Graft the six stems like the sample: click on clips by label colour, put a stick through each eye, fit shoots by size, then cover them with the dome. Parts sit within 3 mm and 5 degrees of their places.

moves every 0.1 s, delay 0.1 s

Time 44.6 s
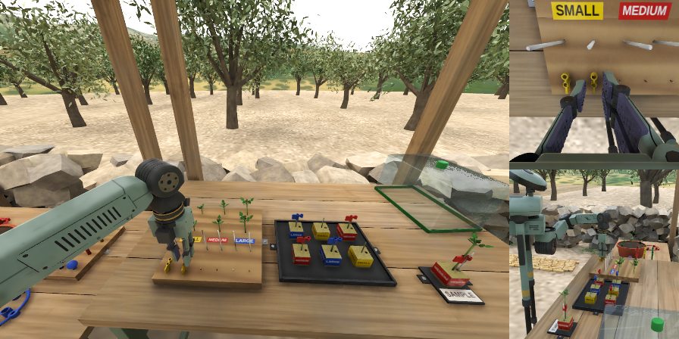C526 R451603327500600500600500496023e407560249

R501511500
R500515500
R500517500
R500514500
R500509500500500500477
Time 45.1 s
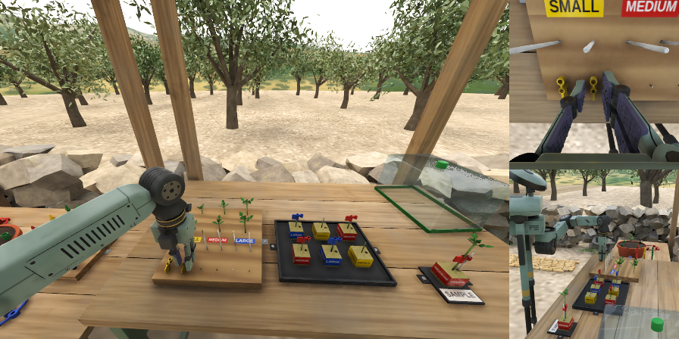C526 R451609327500600500600500495023e406562249

hold
hold
hold
hold
hold
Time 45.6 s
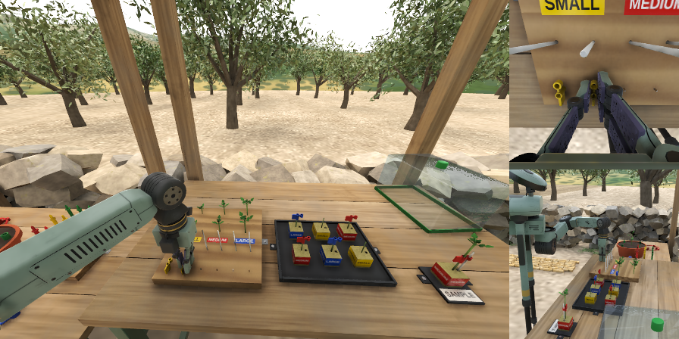C526 R451612327500600500600500495009e406563249

hold
hold
hold
hold
R500498500
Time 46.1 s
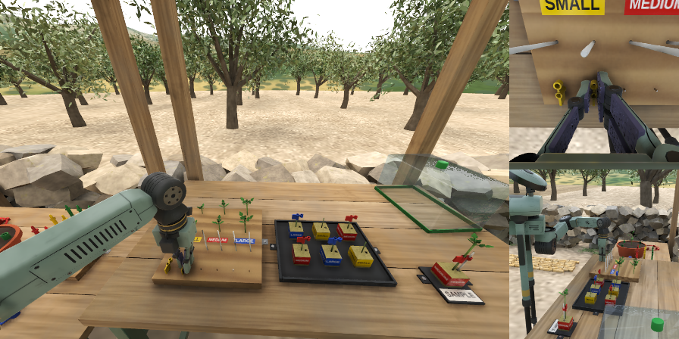C526 R451612327500600500600500495009e406563249

R500489500
R501477500500501500500
R507464501500507500500
R516456502500513500500
R530461502499516500500
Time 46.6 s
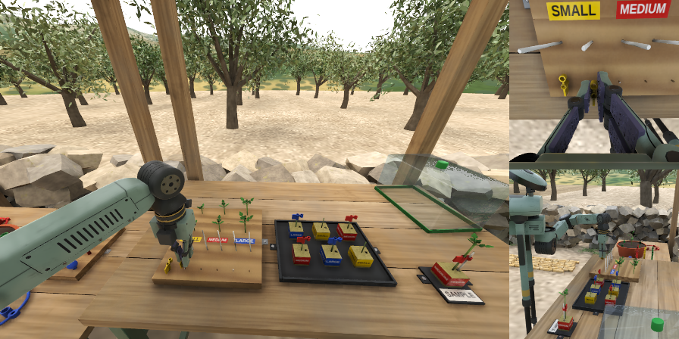C526 R452602327500600501600500491009e407559250

R542471502499517500500
R551481503500518500500
R554490503500517499500
R555495503500517499500
R555498503500516499500
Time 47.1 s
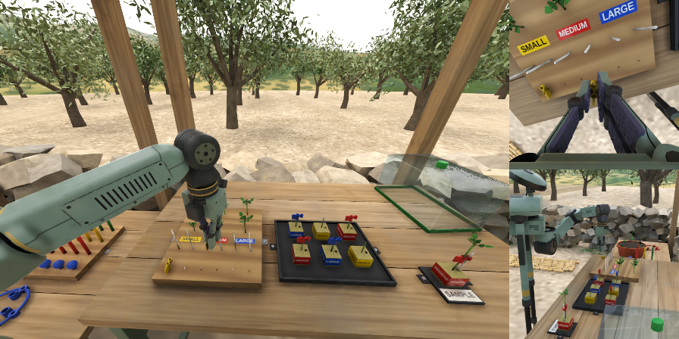C526 R475588328499600500592501460009e413549266

R555499503500516499500
R555498503500517499500
R555498504500517499500
R556498504500517500500e534493543
R555498504500517500500e536497543
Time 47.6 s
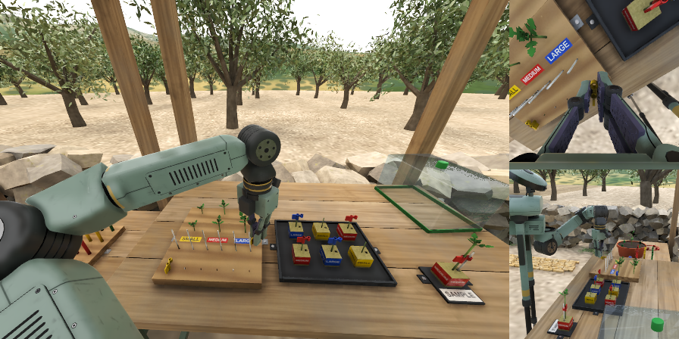C526 R505587330500600500575500434009e427543288

R555498504500517499500e539509547
R555498503500517499500e542510544
R555499503501517499500e545503536
R555498503501517499500
R555498503500517499500
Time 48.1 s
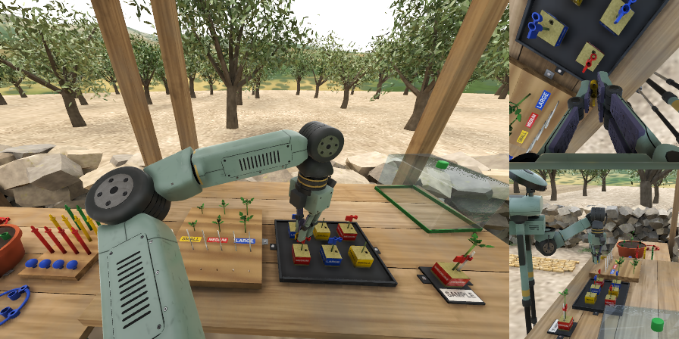C526 R535585331500600500550500413009e450544311

R556498504500517500500
R556498504501517500500
R554499504501517499500
R553502504501517499500
R548511504500516499500
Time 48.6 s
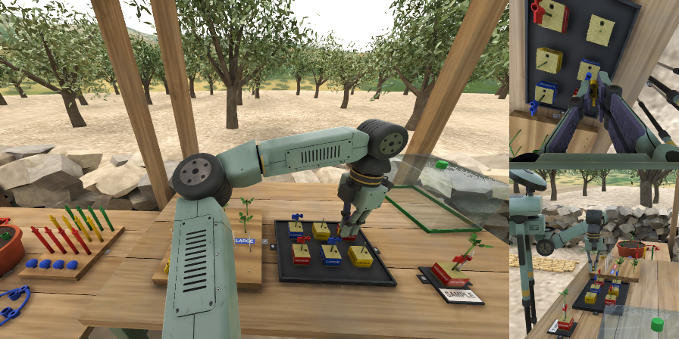C526 R565585333499600500520500402009e478543323

R538520503501514499500
R523523502501511499500
R509519502500507499500
R502511501
hold
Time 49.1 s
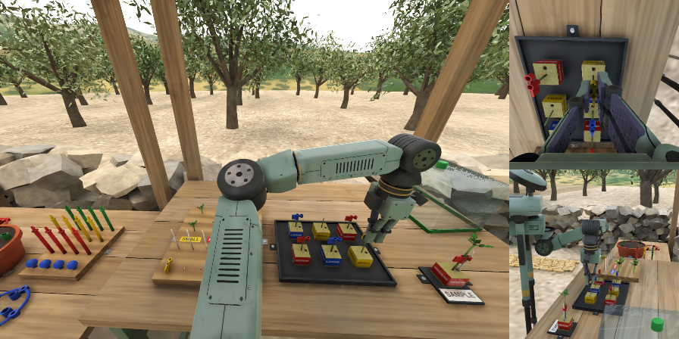C526 R583593334500600500496500400009e494549327

hold
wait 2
R499500501
R499502501
R499504501
R499505501
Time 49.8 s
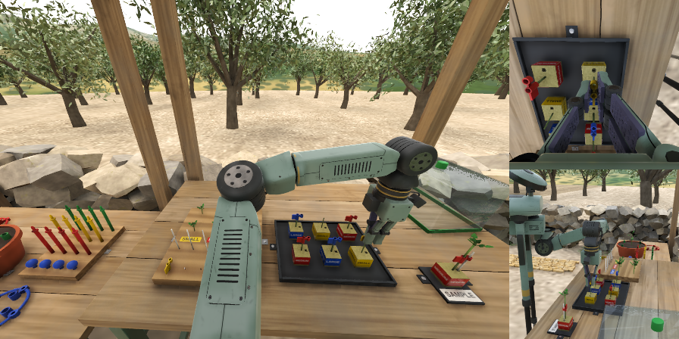C526 R583595334500600500496500400009e494550327

R499505500
R500505500
R500506500
R499507500
R499506500
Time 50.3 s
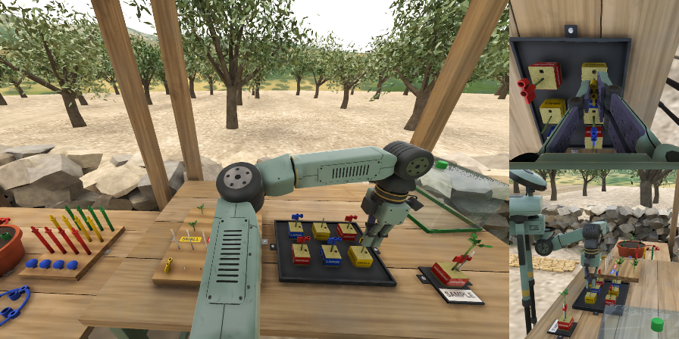C526 R582597334500600500496500400009e493551328

R499507500
R499509501
R500500501500500500500
R499500501
hold
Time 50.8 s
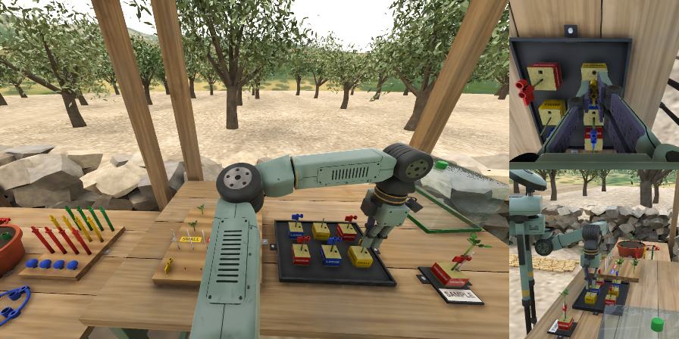C526 R583598335500600500496500400008e493551328

hold
hold
hold
R499500501500500501515
hold
hold
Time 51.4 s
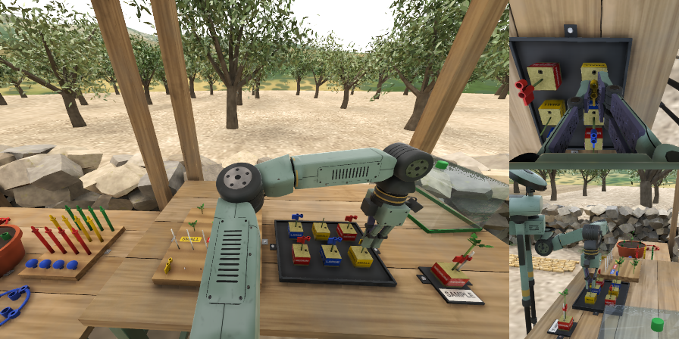C526 R582598335500600500496500400011e493551328

hold
hold
hold
hold
R500492499
R499481499
